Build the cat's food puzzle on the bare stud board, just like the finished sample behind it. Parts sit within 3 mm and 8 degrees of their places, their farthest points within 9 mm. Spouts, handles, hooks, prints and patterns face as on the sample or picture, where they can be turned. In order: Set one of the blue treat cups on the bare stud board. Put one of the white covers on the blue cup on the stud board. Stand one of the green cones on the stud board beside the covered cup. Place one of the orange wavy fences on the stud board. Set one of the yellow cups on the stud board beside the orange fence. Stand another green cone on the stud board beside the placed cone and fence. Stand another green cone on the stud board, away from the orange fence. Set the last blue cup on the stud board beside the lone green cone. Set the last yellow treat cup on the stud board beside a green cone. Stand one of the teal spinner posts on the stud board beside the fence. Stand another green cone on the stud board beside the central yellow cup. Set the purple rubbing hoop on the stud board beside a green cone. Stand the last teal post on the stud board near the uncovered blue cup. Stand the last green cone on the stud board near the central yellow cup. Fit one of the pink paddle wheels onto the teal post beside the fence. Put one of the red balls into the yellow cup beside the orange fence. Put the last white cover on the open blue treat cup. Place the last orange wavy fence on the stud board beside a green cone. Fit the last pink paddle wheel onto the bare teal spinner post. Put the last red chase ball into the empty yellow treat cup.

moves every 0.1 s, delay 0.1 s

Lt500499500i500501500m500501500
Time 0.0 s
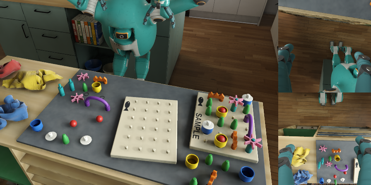C540 R434613567500600500597500477126t500425646i512574647m488574647e376586602 L523624537500600499403501523126t500575645i512426647m488426647e581602569

R497503501 Lt500491500i500509500m500509500
R492509502500501500500 Lt500488500i500512500m500512500
R485516503500502500500 Lt500489500i500511500m500511500
R478521505500503500500 Lt500492500i500511500m500511500
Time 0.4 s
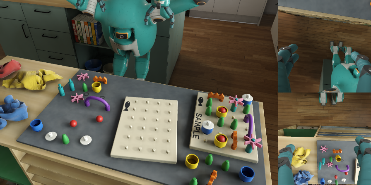C540 R431617568500600500597500476126t500425646i512574647m488574647e372588603 L523625537500600499403501523109t500564646i512438647m488438647e581602569

R472527506500504500500 L502501497t500494500i500511500m500511500
R468533507500504500500 L506504492t500494500i500511500m500511500
R464537508500505500500e467521523 L512507486t500494500i500511500m500511500
R462538509500505500500 L516509480t500493500i500511500m500511500
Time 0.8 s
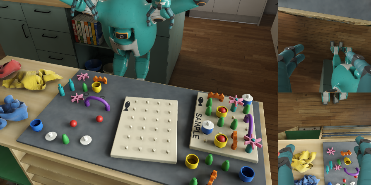C540 R417631571500600500595500470126t500425646i512574647m488574647e358596610 L526626533500600499403500523088t500556646i512451647m488451647e582603569

R462538509500505500500 L521511474t500492500i500511500m500511500
R462539509500505500500 L525514468t500492500i500510500m500510500
R463532508500505500500 L527516465t500491500i500505500m500505500
R462521508501505500500 L529517464t500491500i500504500m500504500
